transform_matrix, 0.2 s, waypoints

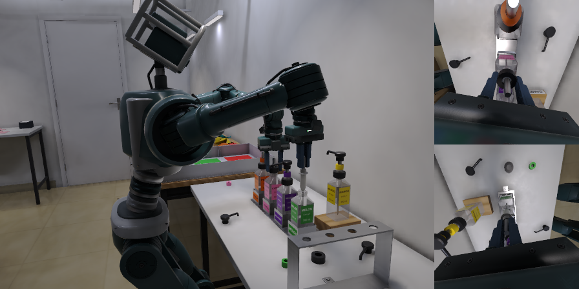R 432 -159 249, 0 0 -100, -99 -11 0, 11. L 432 52 177, 2 0 -100, 98 -18 1, 36. Base. Camera -68 -1010 524, 25 94 -21, 96 -26 -4
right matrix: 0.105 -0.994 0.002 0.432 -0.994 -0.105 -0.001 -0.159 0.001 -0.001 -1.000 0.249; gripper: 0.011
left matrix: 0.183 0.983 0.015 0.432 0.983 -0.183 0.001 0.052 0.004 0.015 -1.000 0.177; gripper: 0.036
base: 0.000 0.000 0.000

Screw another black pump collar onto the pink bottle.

right matrix: 0.105 -0.995 0.003 0.433 -0.995 -0.105 0.000 -0.159 0.000 -0.003 -1.000 0.226; gripper: 0.000
left matrix: 0.183 0.983 0.015 0.431 0.983 -0.183 0.001 0.052 0.004 0.015 -1.000 0.176; gripper: 0.000
